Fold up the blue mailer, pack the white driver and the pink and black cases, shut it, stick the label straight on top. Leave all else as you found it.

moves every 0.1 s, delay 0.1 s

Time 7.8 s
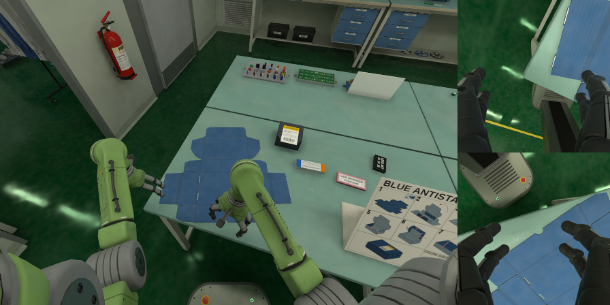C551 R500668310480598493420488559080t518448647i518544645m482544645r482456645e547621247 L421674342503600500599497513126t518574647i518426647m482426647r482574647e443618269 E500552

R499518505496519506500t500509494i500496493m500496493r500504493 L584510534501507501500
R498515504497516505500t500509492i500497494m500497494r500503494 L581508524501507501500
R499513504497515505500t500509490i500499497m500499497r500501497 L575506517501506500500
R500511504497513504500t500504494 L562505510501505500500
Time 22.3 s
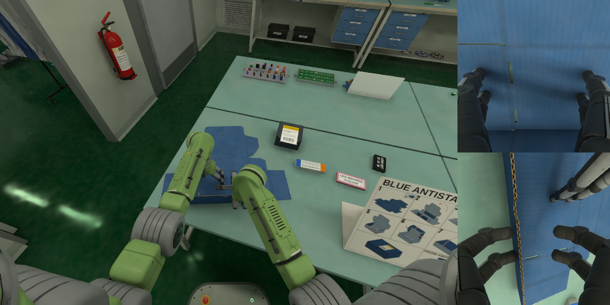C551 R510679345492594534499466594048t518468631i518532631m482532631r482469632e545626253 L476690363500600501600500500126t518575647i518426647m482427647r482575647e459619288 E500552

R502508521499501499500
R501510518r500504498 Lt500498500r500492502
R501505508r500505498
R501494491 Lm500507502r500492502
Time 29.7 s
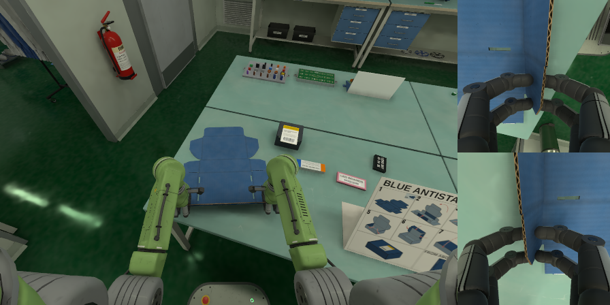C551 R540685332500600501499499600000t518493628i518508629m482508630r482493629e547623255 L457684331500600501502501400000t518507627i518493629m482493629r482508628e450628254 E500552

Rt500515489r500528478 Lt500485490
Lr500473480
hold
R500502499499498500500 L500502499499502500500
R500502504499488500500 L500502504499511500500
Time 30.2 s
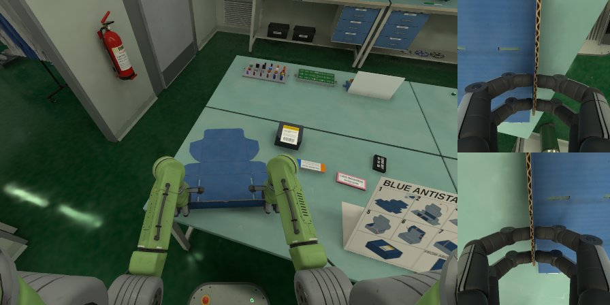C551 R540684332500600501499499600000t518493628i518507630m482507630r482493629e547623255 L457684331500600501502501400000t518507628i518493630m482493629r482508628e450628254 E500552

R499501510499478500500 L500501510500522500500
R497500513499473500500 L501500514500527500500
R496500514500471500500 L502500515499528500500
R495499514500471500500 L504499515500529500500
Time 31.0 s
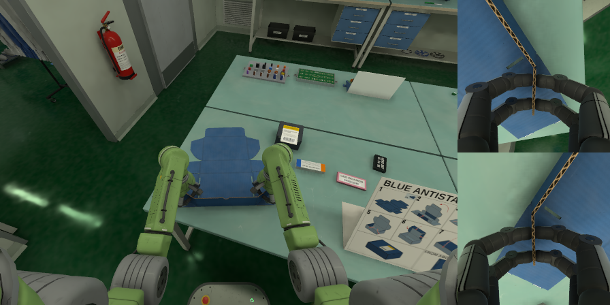C551 R537684342500600500436500577000t518493628i518507630m482507630r482493629e546624265 L459684341500600499439500421000t518507628i518493630m482493630r482508629e452629265 E500552

R491498510500472500500 L508499510500528500500
R490499508500472500500 L509499508500528500500
R490500505500472500500 L510499506500528500500
R490500503500472500500e498500504 L510499504500528500500e503505507
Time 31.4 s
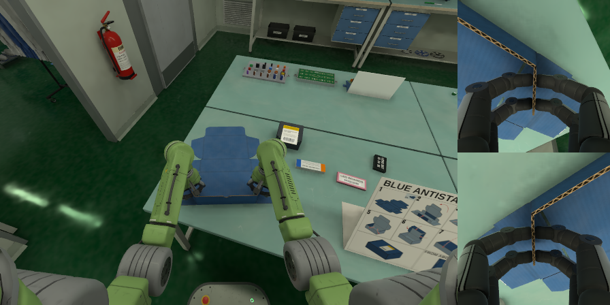C551 R534684347500600500411500545000t518493628i518507630m482507630r482492629e544624270 L463684345500600500412500452000t518507628i518493630m482493630r482508629e453629269 E500552

R489499501501472500500 L511499503501528500500
R489499500501472500500 L511499501501527500500t500485490i500528473m500528472
R489499499500472500500 L511499500500528500500
R489499498500472500500 L511499499500528500500
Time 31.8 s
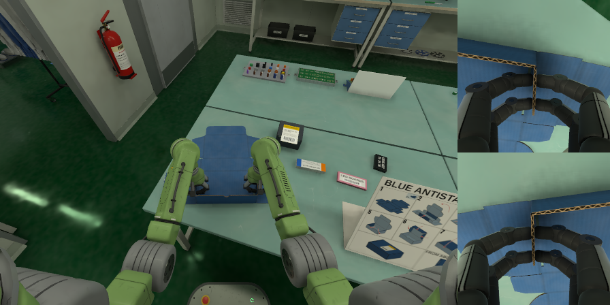C551 R529683348500600500400500505000t518493628i518507630m482507630r482492629e543624272 L467683347500600500400500491000t518507628i518493630m482493630r482508629e454630271 E500552

R489499497500472500500t500515489i500472472m500471472r500528478 L511499498500528500500
R490500496500472500500 L511500496500528500500
R491500494500475500500 L510500495500525500500
R497499493500488500500 L506500494
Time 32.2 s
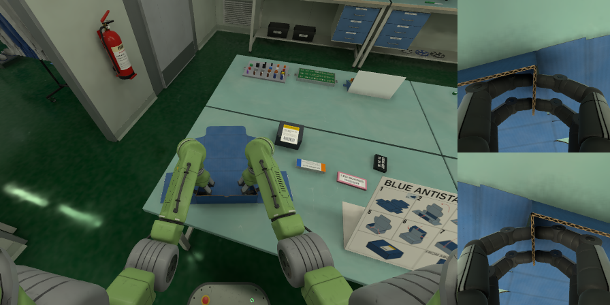C551 R524683347500600500408500460000t518493629i518507630m482507630r482492629e542625271 L473683346500600500407500536000t518507628i518493630m482493630r482508629e456631272 E500552

R503500492500502500500r500528480 L503500492500502500500t500486490i500528471m500528473r500473481
R508501489499508500500 L503501490500497500500
R510501486499511499500 L503501488500495500500
R509501486499511499500 L502500489501493500500
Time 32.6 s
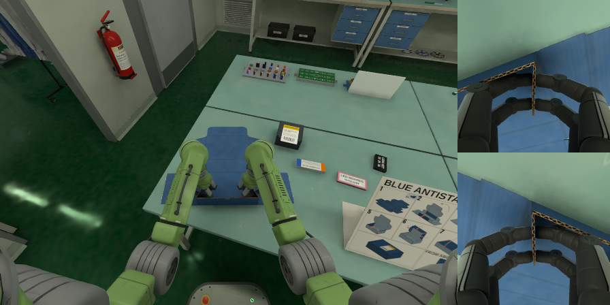C551 R525683344499600501408499461000t518493629i518507630m482507630r482492629e542625269 L474683344500600499407501538000t519507629i518493631m482493630r482508629e456631270 E500552

R509500488500512500500t500511492i500476479m500476480r500522486 L499500492501491500500t500489492i500523478m500523480r500479486
R510500494500518500500t500504497i500490494m500491494r500509496 L495500496500484500500t500496498i500509494m500509495r500492496
R511500499500525500500t500499500i500500501m500500501r500501500 L491500499500477500500t500501500i500500501m500499500r500499500
R511500501499526500500t500498500i500501500m500501500r500499500 L489500500500474500500t500502500i500499500r500501500
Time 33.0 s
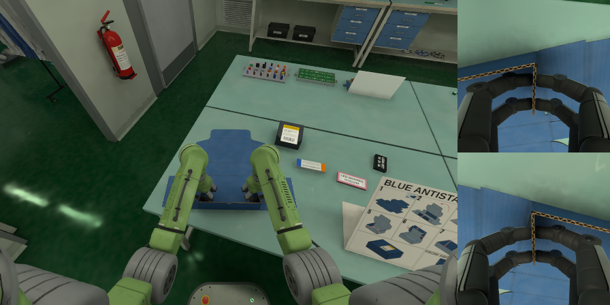C551 R528683340499600501402500480000t518493629i518507630m482507630r482492630e544625264 L474683341500600500403500523000t519507629i518493631m482493630r482508629e455631267 E500552

R509500500499523500500t500498500i500502500m500502500r500498500 L490500500500477500500t500503500i500498500m500498500r500502500
R505500499500514499500t500498500i500502500m500502500r500498500 L494500499500486500500t500503500i500498500m500498500r500502500
Rt500494500i500507500m500507500r500494500 Lt500505501i500493500m500494500r500506500
Rt500489501i500512499m500512499r500488500 Lt500511501i500486499m500488500r500513500
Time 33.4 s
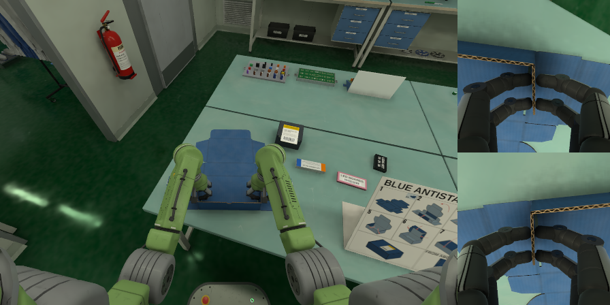C551 R532683340500600500401500512003t518490629i518509631m482509631r482490630e545624264 L470683341501600500400501492004t519510629i518491631m482491630r482510629e454630266 E500552

Rt500488502i500513500m500513500r500488501 Lt500511501m500488500r500513501
Ri500509500m500509500 Lt500508501m500491500
Rt500497500 Li500497500
R501494499500500501500 L500494500r500501500
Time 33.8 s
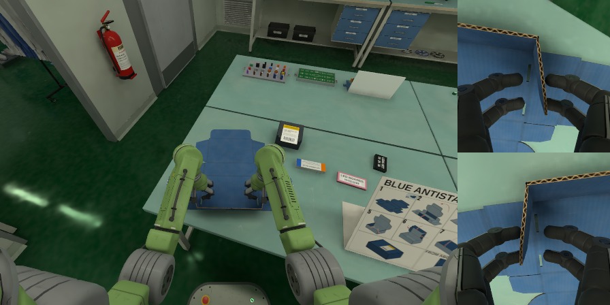C551 R532683340500600500401500512028t518478631i518522631m482522631r482478631e545624264 L470683341501600500400501491028t519522630i518478630m482479630r482523630e454630266 E500552

R502481499500498503500r500499500 L498482499500502498500
R504470502500497504500e502495505 L496470502500503496500
R508464511501496506500e503492514 L493463511500504494500e497487516
R511467523501495507500e504488525 L489467523500505493500r500499500
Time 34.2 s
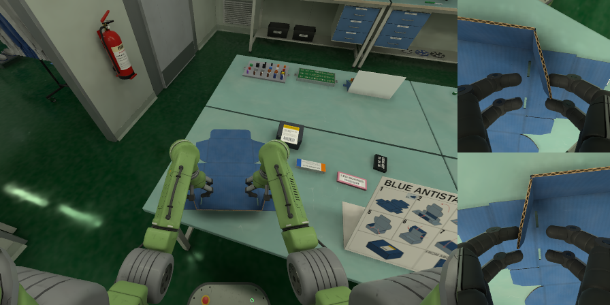C551 R533676340497600500401497510030t518477630i518523631m482523631r482477631e545623264 L469676342503600500400503494030t519523631i518477630m482477630r482524630e454628267 E500552

R514481535500495506500e505488536 L486482535500505494500e497490519
R516497542499496505500 L484497542500504495500
R517507544500497503500 L483508544499503497500
R517514542501499502500 L483513543500502498500
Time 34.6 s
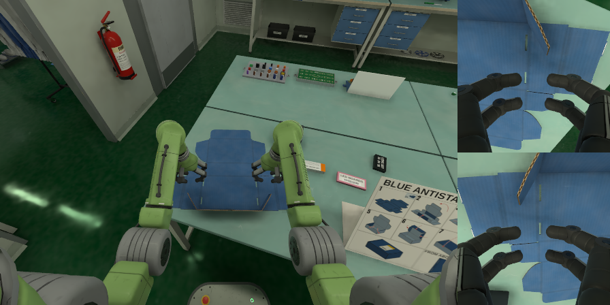C551 R538668354488599500401488503030t518477630i518523631m482523631r482477631e548619278 L464668355512599500401512500030t519523631i518477630m482477630r482523630e452623280 E500552

R517519539 L483519539
R516520534 L484520535
R514519529 L486520529
R511519523 L489519522
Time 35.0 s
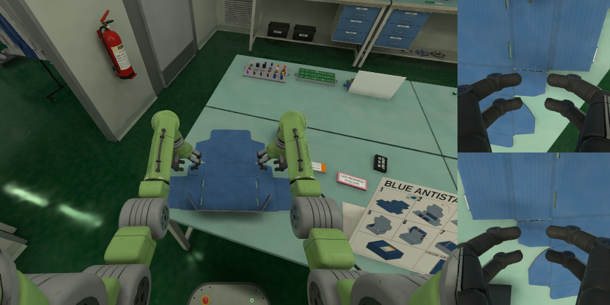C551 R546677372485599499401485502030t518477630i518523631m482523631r482477631e552615296 L457677374515599498401515502030t519523631i518477630m482477630r482523630e448618299 E500552

R507518514 L494518513
R503515506 L497514506
R501508500 L499508501
hold
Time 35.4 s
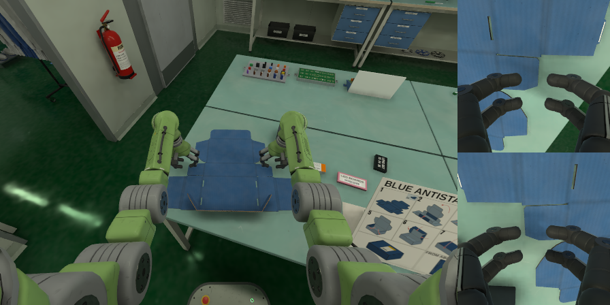C551 R549684377485599499401485502030t518477630i518523631m482523631r482477631e553614300 L454683379514599498401515502030t519523631i518477630m482477630r482523630e448617302 E500552

hold
hold
R501513498 L502506500
R502524496500501500500 L504512500
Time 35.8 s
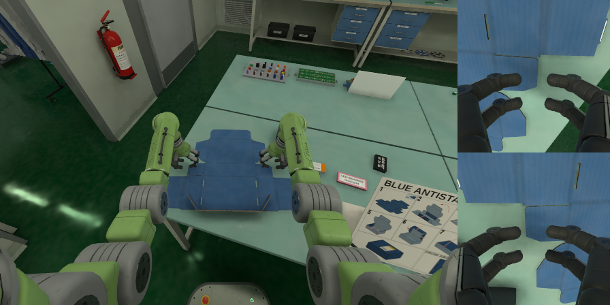C551 R549684378486599501401486502030t518477630i518523631m482523631r482477631e553615300 L454684380514599499401514502030t519523631i518477630m482477630r482523630e448618303 E500552

R502524496 L505515500500501500500
R500515497 L505515500
R499507498 L503513499501501500500
R497504498 L502512498
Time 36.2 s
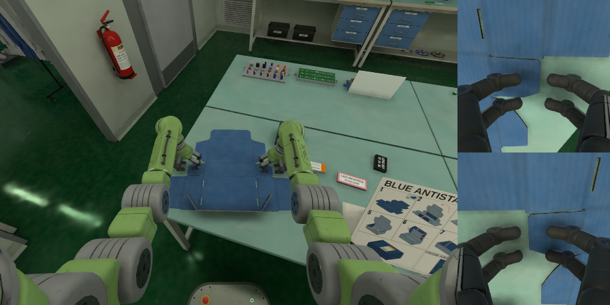C551 R550693377486599500401486503030t518478630i518523631m482523631r482477630e553617300 L456691380514599499401514503030t519523631i518477630m482477630r482523630e449618303 E500552

R494503498t500499501 L502507499
R492503498 L502504500
R491503498 L505503499
R491502499t500499502 L507503499
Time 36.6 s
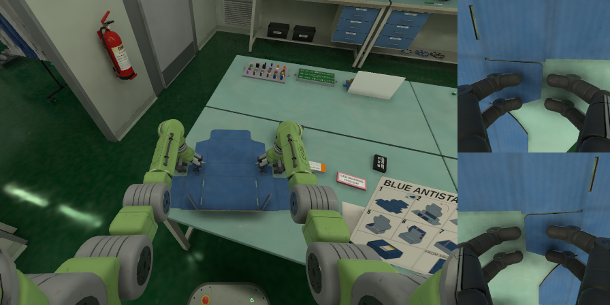C551 R548693378486599501401486503030t518477630i518523631m482523631r482477630e552617301 L457693381514599500401514504029t519522630i518477630m482477630r482523630e449618305 E500552

R493501499 L508503498r500501501
R495499498r500500502 L509502498
R496496498r500500501 L508501497r500501501
R497492498 L506500497t500497501r500500501
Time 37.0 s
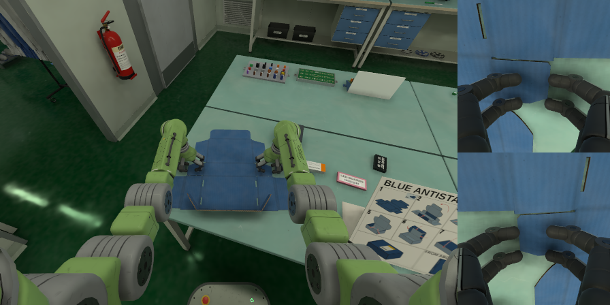C551 R546692377487599501401486503032t518475631i518523631m482523631r482476631e551617301 L459693381513599500401513504032t519526630i518477630m482477630r482523630e450618305 E500552

R497489499t500503499 L505496497
R496487499500501502500t500505498r500503499 L505492498t499495500
Rt500506498 L504488498500500498500t499494499
R497495498t500507497r500503498 L504487498t500492498r500497499
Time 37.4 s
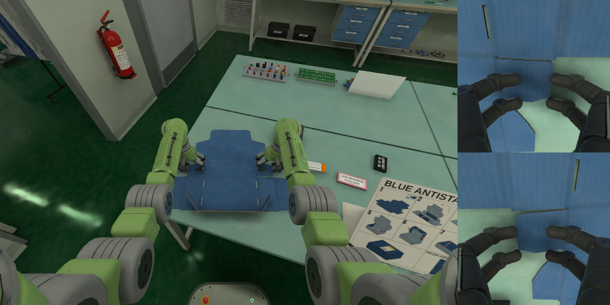C551 R546688377485599500401485504035t519473633i518523631m482523631r482475632e551616299 L460690380514599499401514504035t518528633i518477630m482477630r482525632e450618303 E500552

Rt500508497r500503498 L504492498500499498500t500491497
Rt500508497 Lt500491497r500496498
R496500499500500501500t500509497 L503499499t500490496
Rt500509496r500499500 Lt500490496r500500499
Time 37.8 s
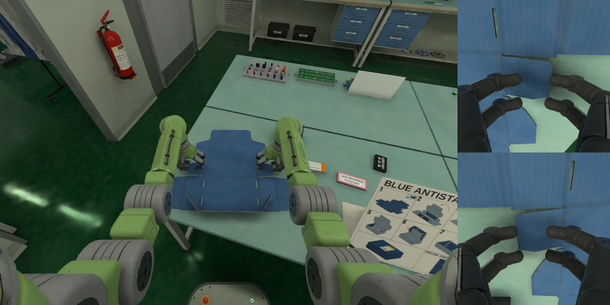C551 R546688377485599500401485503034t519473632i518523631m482523631r482478630e551616300 L460688380515599499401515504034t518527633i518477630m482477630r482522631e450618303 E500552

R496499499t500510496 L504498499t501489495r500501500
R494493498501500503500t500511496 L507493498500500497500
R492487498501500505500t500511495 L511487497500500495500t500489495
R489484498500501505500t500512495 L513484497500499494500t500488495
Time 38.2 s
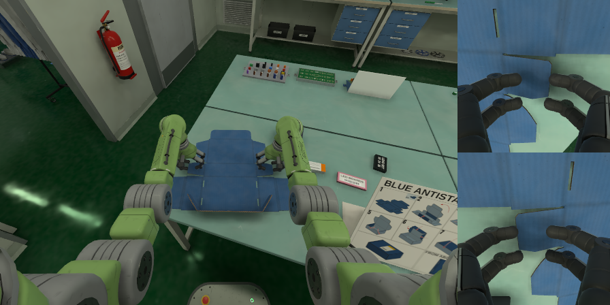C551 R546687377484599501401484503034t519474632i518523631m482523631r482477630e551616299 L461686380516599499401516504033t519526632i518477630m482477630r482522630e450617303 E500552

R489487498500501505500 L512487497500499494500e500501500
R502498498500500505500 L498498498t500490497
R517510498499500504500 L484510498499500497500t500494500
R520517499t500499502 L481518499t500500502
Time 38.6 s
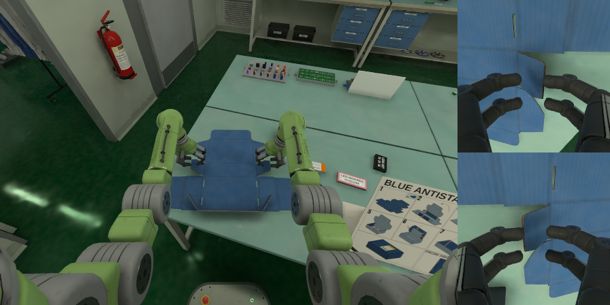C551 R544681377478597501403478503024t519484627i518523631m482523631r482477630e553615300 L463680380522597499403522504023t519516626i518477630m482477630r482522630e449617303 E500552

R512519499t500493503 L488520499t500507503
R501518497t500493503 L498518498501499499500t500508503
R493512498t500495502 L507512498t500506502
R486505498 L514506498
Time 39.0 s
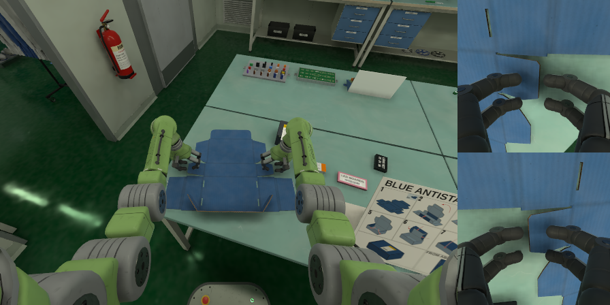C551 R549689376476597500403476503028t519480629i518523631m482523631r482477630e555616299 L458689379524597498403525503027t519520629i518477630m482477630r482522630e446618303 E500552

R482501499501500501500 L518501498
R483498500501500502500 L517497498500500499500
R485494499500500504500 L514494499500500496500
R487487499500500505500 L512488499500500495500
